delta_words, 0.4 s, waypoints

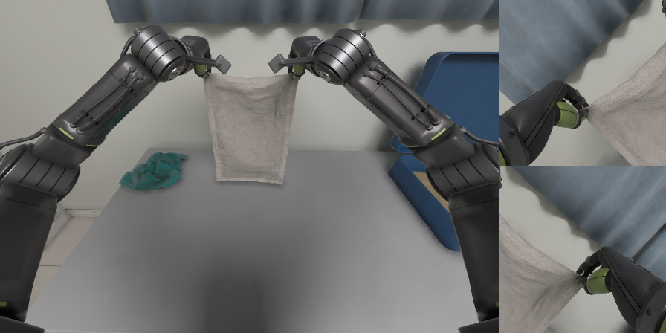R 123 150 553, -2 75 66, -10 -66 75, 1, tips 16 43 123, 21 59 127, 4 58 125, -13 50 122, -28 53 109. L -124 151 557, -1 76 65, -15 64 -75, 0, tips 16 -45 122, 20 -59 126, 4 -57 125, -12 -51 122, -27 -53 109. Base. Head 0 42. Camera 1343, 0 67 74, 100 0 0

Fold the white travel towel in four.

R up 38 away 43 tipaway 6 close 1t502523489i498480492m500491496r500500500l500499500 L up 38 away 43 tipaway 7 open 1t502480490i499517493m500508496r500500500l500500500 B500500500
